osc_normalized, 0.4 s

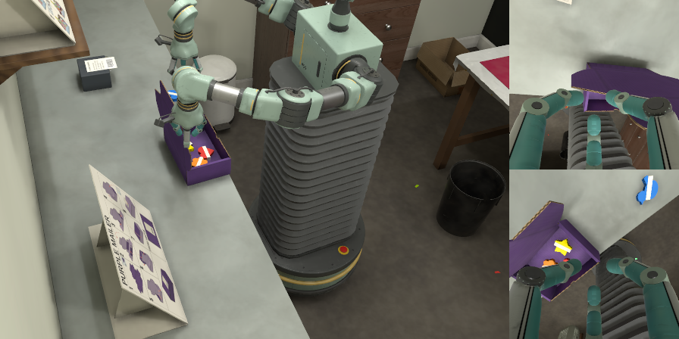R 503 -157 1096, 0 1 -100, -96 -29 -1, 37, tips 0 -27 147, 23 13 147, -23 13 147. L 602 144 1110, -3 -20 -98, 63 -77 14, 32, tips 0 26 146, 20 -12 145, -20 -12 145. Base. Camera 994 1342 2269, -32 -62 -72, -91 41 6

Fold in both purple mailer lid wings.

[0.486, 0.136, 0.025, 0.234, -0.047, 0.632, 0.47, 0.000, 0.000, 0.000, 0.000, 0.000, 0.000, 0.000, 0.000, 0.000, 0.000, -0.003, -0.002, -0.001, -0.001, -0.005, 0.46, 0.000, 0.000, 0.000, 0.000, 0.000, 0.000, 0.000, 0.000, 0.000, 0.000, 0.000, 0.000]
